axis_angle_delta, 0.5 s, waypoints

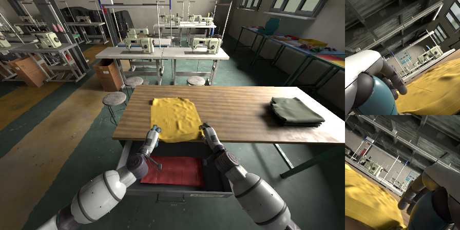R 647 -200 837, 69 12 -71, 70 12 70, 36, tips 21 30 153, 30 87 154, 6 87 154. L 626 96 839, 70 -14 -70, -69 13 -71, 38, tips 22 -29 153, 30 -87 154, 6 -87 154. Base. Head 0 45. Camera 185 0 1471, 71 0 -71, 0 -100 0

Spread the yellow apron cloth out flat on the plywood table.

right position: -2.0 -0.3 4.2; rotation: -0.12 0.99 -0.10 7.7; gripper: 5.3; thumb: 0.0 -0.9 0.0; index: 0.0 0.6 0.0; middle: 0.0 0.6 0.0
left position: -2.5 0.9 4.2; rotation: 0.14 0.79 0.60 9.6; gripper: 5.0; thumb: 0.0 0.6 0.0; index: 0.0 -0.6 0.0; middle: 0.0 -0.6 0.0
base: 0.1 0.1 0.0
